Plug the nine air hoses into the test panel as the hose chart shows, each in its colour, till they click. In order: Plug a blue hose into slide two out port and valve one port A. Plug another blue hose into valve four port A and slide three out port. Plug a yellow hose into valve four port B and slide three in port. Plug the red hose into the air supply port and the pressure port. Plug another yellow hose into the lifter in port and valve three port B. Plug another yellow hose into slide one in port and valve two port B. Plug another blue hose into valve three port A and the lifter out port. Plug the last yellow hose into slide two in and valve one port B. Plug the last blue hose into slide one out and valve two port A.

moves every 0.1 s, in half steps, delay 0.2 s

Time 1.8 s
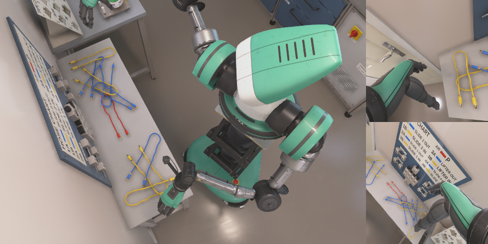C568 R415723451501600501433501426096t515488623i521606624m504606625r487607622l472604602e501715468 L482807284501600500567500574096t515512623i521394624m504394625r487393622l472396602e577785284

hold
R500504500e496514500 L500504500e499512507
R499518498e487538499 L500518500e498536520
R499536498e481564497 L500538500e495562530
R497550499e481576495 L500554500e496576532
R497560499e485576495 L500562500e496578532
R499554498502500499500e489568494 L500554500500500500500e496572528
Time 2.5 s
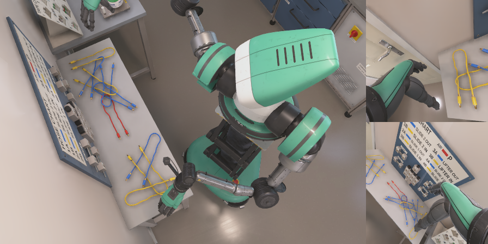C568 R415731451500600501432501426096t515488623i521606624m504606625r487607622l472604602e498726468 L482815284501600500567499574096t515512623i521394624m504394625r487393622l472396602e577796289

R502546499e489560494 L500546500e494564522
R503538501e488554492 L500540500e492560518
R503540501e490554491 L500538500e492562523
R501536502e487552490 L500532500e488562524
R503522501e485544489 L500520500e487552525
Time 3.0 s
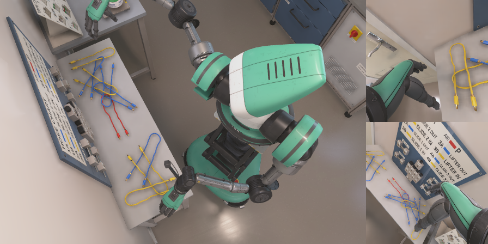C568 R415742450501600501432501426096t515488623i521606624m504606625r487607622l472604602e496741466 L482826284501600500567499574096t515512623i521394624m504394625r487393622l472396602e576812295

R503506501498500501500 L499504498498500501500e489528520
Le496506512
hold
hold
hold
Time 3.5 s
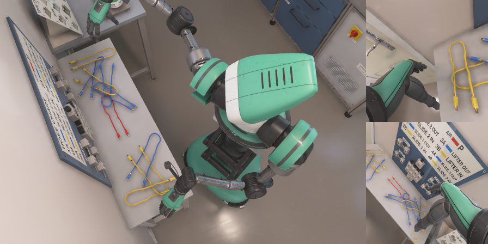C568 R415745451500600500433501426096t515488623i521606624m504606625r487607622l472604602e494747465 L482828284501600499567500574096t515512623i521394624m504394625r487393622l472396602e574819299

R497500499 L500502500
Ri499500500m500493500r500499500
Ri497500500m500467494r500480501l501492504
Ri495500500m501445473r501448487l503463506
Ri495500500m502449457r502438457l507439486
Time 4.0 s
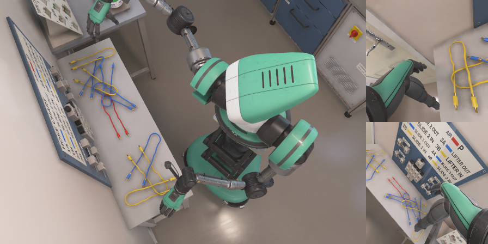C568 R415745451500600501433501426096t515488623i520606624m504594625r487601622l472603603e494747465 L482829284501600499567500574096t515512623i521394624m504394625r487393622l472396602e574819299

Rm502472461r502459447l506447460
Rm501492478r502486461l505474456
Rm500498492r501498487l501496474
Rm500500495r500500498l500500492
Rr500500498l500500498
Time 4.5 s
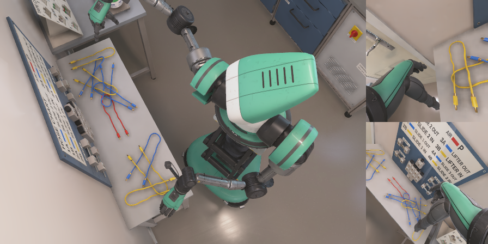C568 R415745451500600501432501426072t515488623i515605624m506544578r490540569l479539565e494747465 L482829284501600499567500574096t515512623i521394624m504394625r487393622l472396602e574819299

Rr500500498l500500498
Rr500500498
Rr500500498l500500498
Rl500500498
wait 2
Li499500500m500513500r500505501
Li496500500m500539491r500528499l501515506
Li495500500m501556468r501560478l505546502
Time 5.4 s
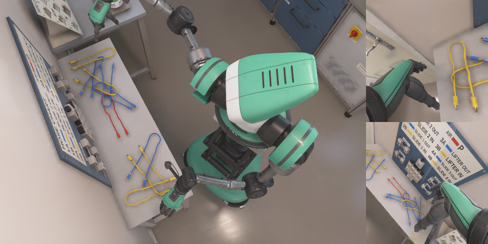C568 R415745451500600501433501426072t515488623i515605624m506544575r490540566l478539560e494747465 L482829284501600499567500574096t515512623i521394624m504394625r487393622l472396602e574819299

Li495500500m502546454r502558452l507563477
Lm502522460r504533448l506547454
Lr502507467l504518458
Li500499500l500500480
Lr500500498l501500496
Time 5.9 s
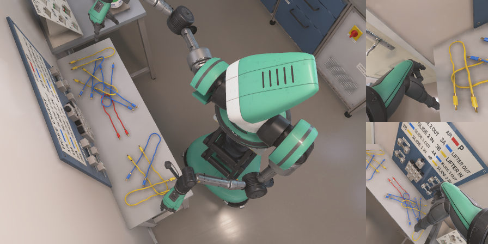C568 R415745451500600501433501426072t515488623i515605624m506544575r490540566l478539560e494747465 L482829284501600499567500574072t515512623i515395624m506456576r490460569l479463567e574819299

Lr500500499l501500498
hold
Ll500499498
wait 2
R475512508508514508500t500504501i500491502 L486480486490504508500t500496501i500504501e500488470
R446524516514528518500t500509502i500485502 L470458474479508517500t500491501i500509501e503472438
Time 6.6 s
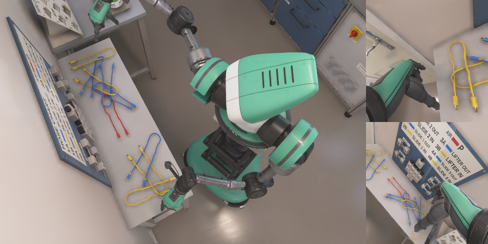C568 R415745451500600501432501427072t515488623i515605624m506544575r490540566l478539560e494747465 L482828284501600499567500574071t515512623i515396624m506456574r490459566l479461560e574819299

R419532523521538530500t500511501i500484497 L459436463467510524500t500489501i500512501e503456412
R405532526525540539500t500512500i500488493 L454424463462514529500t500488500i500509499e502452421
R400528526529538549500t500510496i500490485 L450408462455518534500t500489495i500510491e501458439
R404520520529530555500t500510490i501490486 L448392467450522536500t500488488i500512484e501466456
R414508505531518561500t500512483i501490490 L451384477445524535500t501488483i501511484e500468463
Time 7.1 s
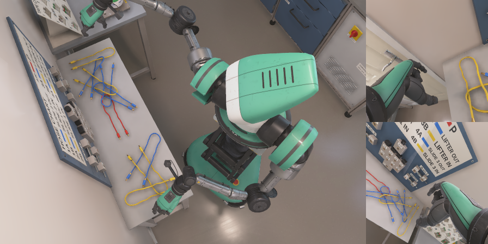C568 R392752458474594524414489450042t515505623i515581614m506544575r490540566l478539560e497749467 L470810273476592469571538559043t515494622i515415621m506456574r490459566l479461560e574810282

R422498489530508563500t501510486i502490496 L455380486445524534500t500491487i501510491e500476474
R435492462526496563500t501511491i501491499 L462380498445526534500t501489493i502510497
R448490441523484562500t501510497i501489500 L467382509442526533500t501490498i501506499
R467490414523472560500t501511499i500495500 L475386523441528529500t501495499i501505499
R483494395521464556500t501509500i501495500e510550502 L481390532442528526500i500503500
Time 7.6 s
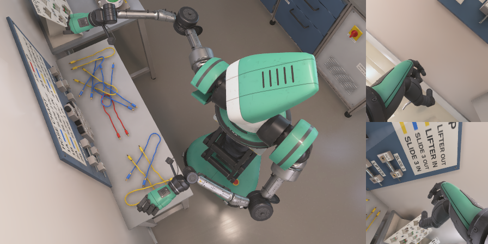C568 R374750451433562541428459444017t517522607i517566608m506544575r490540566l478539560e500753468 L458778271444558441563576515019t517477607i517430608m506456574r490459566l479461560e574803274

R504500377516456550500e506554500 L488398544441530524500e508468466
R518506371513452542500t500503500i500499500e506550500 L493406551440530523500t500499500e510464468
R535512369513448536500t500500498i501493497m500500498r500501499l500501498e509530501 L497414560439532521500t499500500i500502500
R545520373510448530500t500498500i500499500m500500499r500501500l500500499 L503428566440530516500t500496499i501505498m500500498r500500498l500500498
R556524379508450525500t500501500i500499500 L507442570439530514500t500499500i500501500m500501500r500501500l500500499
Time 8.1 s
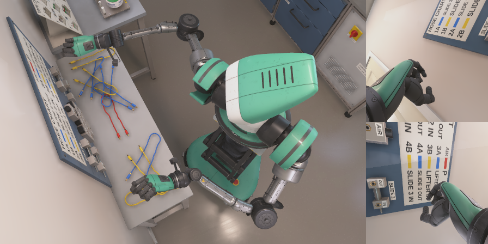C568 R375750422406529517470448420008t517530606i518562607m506544574r490540566l478539560e502764468 L455755282423517439547581464017t517476606i517433608m506456574r490459566l479461560e575794267

R564528383508450518500t501508498i501494498m500500499r500500499l501500499 L511452573438530513500t501498500i500498500
R573532388509448516500t500501500i500501500m500500501r500500501l501500500 L515466574437530509500m500500501r500500501l500500501
R578534394508448514500t500501501 L520478574436530507500
R582534406506452510500i499504502l500500501 L523494573437528504500
R582534416506454508500 L524506568436528503500
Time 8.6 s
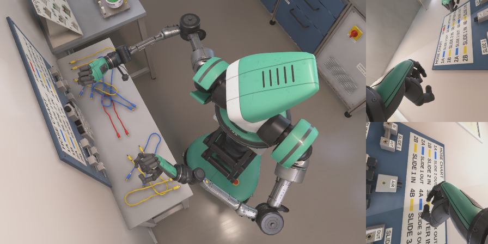C568 R393757389405511472520453414005t518532606i518561607m506543574r490541566l479539559e504762469 L458742303409479464523546414014t518474606i517432608m506457574r490460566l479461560e578787261

R572532434505460507500 L528518562435528499500
R557524450504468505500 L528530553434526497500
R533514471503482501500 L531542544435524494500
L533552534436522492500e521460478
L537560522435522488500e524458479
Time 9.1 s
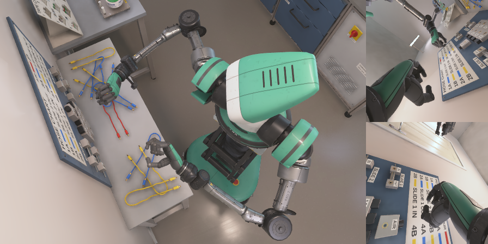C568 R408763375414508449543457420005t518533607i518562608m506543574r490541566l479539560e504757469 L464748317405470496504498400014t518474606i517432608m506457574r490460566l479461560e583778256

L536568509434520486500
L538570493433518484500
L542574481434516482500
L546574464435512479500
L547574450436510477500
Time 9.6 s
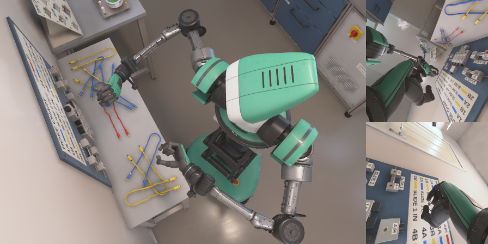C568 R408763375414508449543457421005t518533607i518562608m506543574r490541566l479539560e504757469 L473765320404488525485445418014t518474606i517432608m506457574r490460566l479461560e590767252

L549570436435508473500
L553566424434506471500
L558558409436502470500
L563550401438500469500
L568538392439496467500
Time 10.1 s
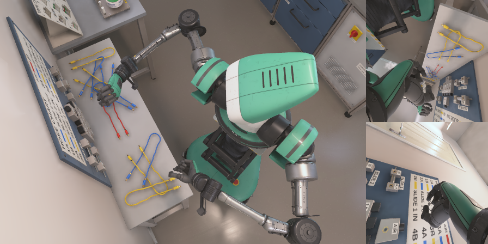C568 R408763375414508449543457421005t518533607i518562608m506543574r490541566l479539560e504757469 L487784303407525528465415461014t518474606i517432608m506457574r490460566l479461560e598755250

L573528388441494466500e534456503
L576516386443490467500
L580506389448488467500
L583494392450486467500
L585486396451484466500
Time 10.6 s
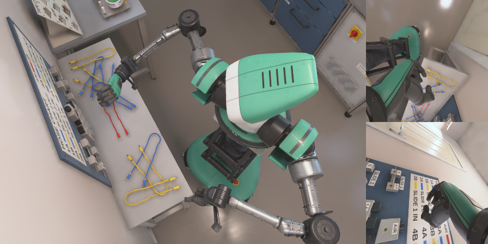C568 R408763375414508449543457421005t518533607i518562608m506543574r490541566l479539560e504757469 L508792271420559499441420504014t518474606i517432608m506457574r490460566l479461560e609746251

L580478406457482468500e527472508
L573474420463482472500e524470510
L563474437471484477500e519474509
L552480453478486483500
L530484473487492490500
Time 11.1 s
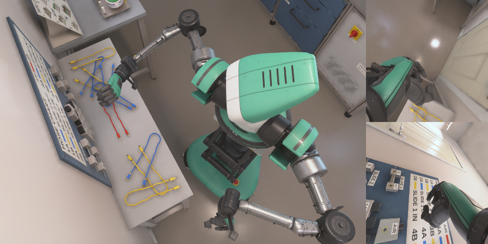C568 R408763375414508449543457421005t518533607i518562608m506543574r490541566l479539560e504757469 L527787249437571468422439517014t518474606i517432608m506457574r490460566l479461560e616740253

hold
hold
R500500500
hold
R502500499501500502500
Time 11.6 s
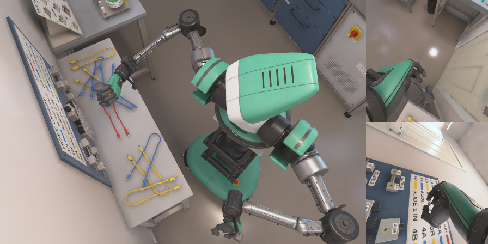C568 R408763375414508449543457421005t518533607i518562608m506543574r490541566l479539560e504757469 L530786247440572464420443518014t518474606i517432608m506457574r490460566l479461560e618739253

R503502492504498505500
R508504477508492514500
R513508458514486523500e474508494
R521512441518482534500e466512490
R530516425525476544500e455518484
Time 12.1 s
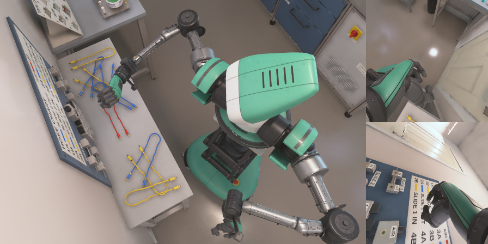C568 R410763371416504445550465421005t518533607i518562608m506543574r490541566l479539560e501758468 L530786247440572464420442518014t518474606i517432608m506457574r490460566l479461560e618739253

R540520412527470556500e447516481
R550522401530466568500e437510474
R561526395531460576500e431506468
R572534392532454584500e426504461
R579540394532448593500e424502451 Le499504498
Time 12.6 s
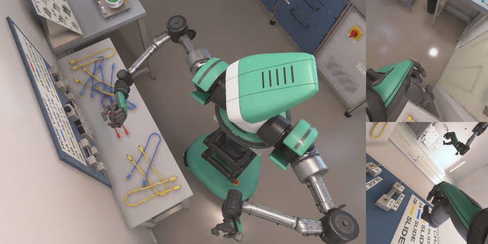C568 R423769345443479421576523439005t518533607i518562608m506543574r490541566l479539560e487761463 L530786247440572464420442518014t518474606i517432608m506457574r490460566l479461560e618739253

R584548400530444600500e423494445
R584552409528440605500e427486439
R582562421526436606500e429484434
R572560434523432607500
R560566447522432606500
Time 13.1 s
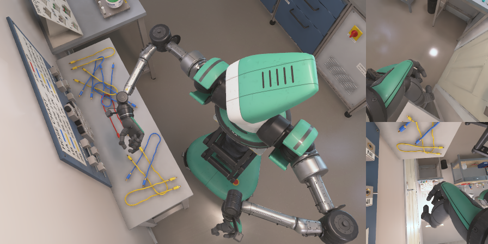C568 R444780323505477403547586482005t518533607i518562608m506543574r490541566l479539560e469759449 L530786247440572464420442518014t518474606i517432608m506457574r490460566l479461560e618740253

R543566458521432604500e448470431
R526560470521434599500
R511552478521438593500
R498546484520444585500
R488534486518450575500
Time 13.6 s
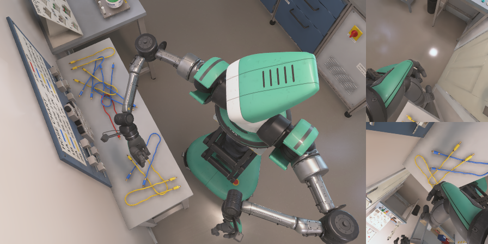C568 R456798314561525425465594503005t518533607i518561608m506543574r490541566l479539560e456753432 L530786247440572464420442518014t518474606i517432608m506457574r490460566l479461560e618740253

R483524490517456567500
R480516493516464554500
R481508495511474543500
R486504497508482529500
R493502499504490516500
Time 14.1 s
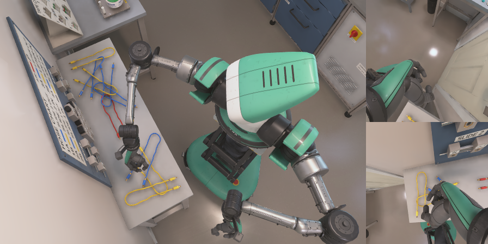C568 R452806313558569456421561491005t518533607i518561608m506543574r490541566l479539560e452750422 L530786247440572464420442518014t518474606i517432608m506457574r490460566l479461560e618740253

hold
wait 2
B500500498
B501498488
B503496471
B504493453
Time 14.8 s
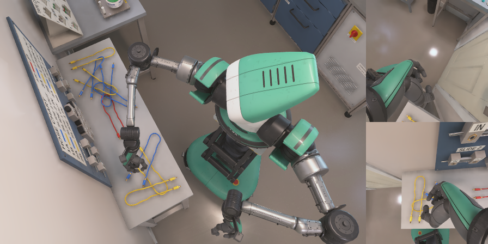C568 R451806313556572458419557490005t518533607i518561608m506543574r490541566l479539560e452749422 L529786247440572465420442518014t518474606i517432608m506457574r490460566l479461560e616740253

B505491440
B506489433
B506489430
B506490434
B505491444
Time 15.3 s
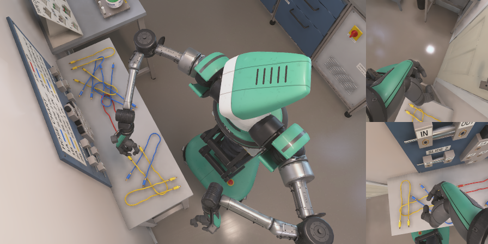C568 R438806337547571448418558505005t518533607i518561608m506543574r490541566l479539560e460749446 L503786258435572476425442532014t518474606i517432608m506457574r490460566l479461560e587740247

B504494460
B502496478
hold
hold
hold
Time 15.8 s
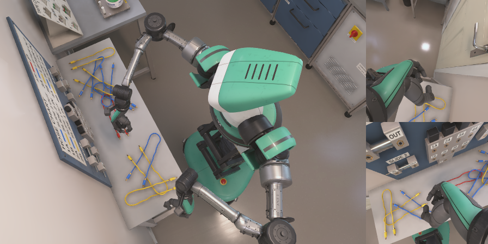C568 R431806357539571442420558517005t518533607i518561608m506543574r490541566l479539560e467749459 L484786270432572486430443543014t518474606i517432608m506457574r490460566l479461560e569740246

hold
hold
R484514528507508506500
R466528555515518511500
R450542583524528516500
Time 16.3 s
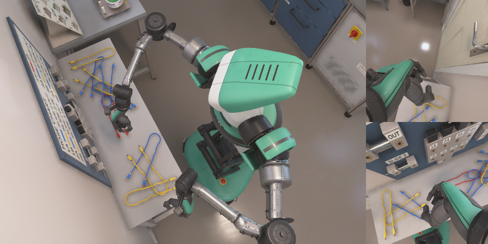C568 R431806357539572442420557517005t518533607i518561608m506543574r490541566l479539560e468749459 L484786269432572486430442543014t518474606i517432608m506457574r490460566l479461560e569740246

R441548598528532521500
R434554607531536524500
R432554608531536524500
R434556607531536524500
R434556607531536524500e501508502
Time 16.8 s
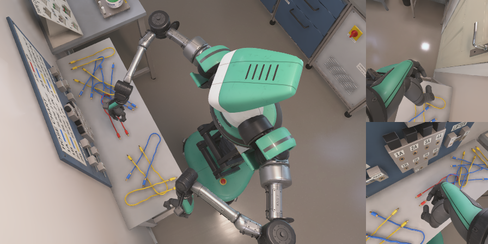C568 R416818380513587453421537548005t518533607i518561608m506543574r490541566l479539560e472753465 L484786269432572486430442543014t518474606i517432608m506457574r490460566l479461560e569740246

R434554603531536522500e492506492
R437554595529534523500e484504483
R447562576525528518500
R457570552519520514500
R471570525510512509500
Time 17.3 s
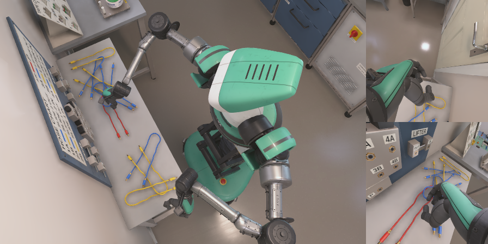C568 R398834408484596479436506577005t518533607i518561608m506543574r490541566l479539560e470755462 L484786269432572486430442543014t518474606i517432608m506457574r490460566l479461560e569739246

R483560505
R493536494
hold
hold
hold
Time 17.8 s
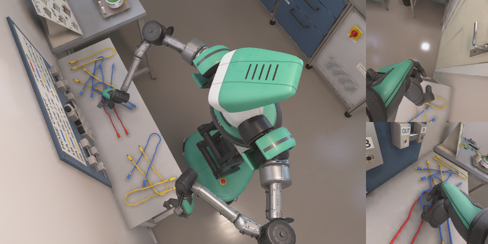C568 R394846411479597484440500580005t518533607i518561608m506543574r490541566l479539560e465758456 L484786269432572486430442543014t518474606i517432608m506457574r490460566l479461560e569740246

hold
R497522508499504498500
R495544515499510498500
R497552514
R500542504
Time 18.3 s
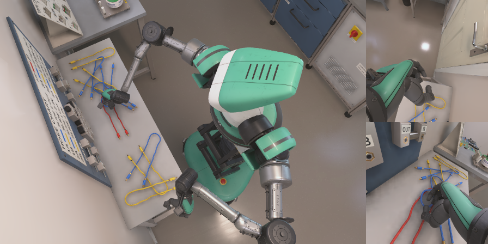C568 R394849412479597485441500581005t518533607i518561608m506543574r490541566l479539560e464759455 L484786269432572486430442543014t518474606i517432608m506457574r490460566l479461560e569740246

R501524502
Rt500499501
Rt499498502r500499499
hold
hold
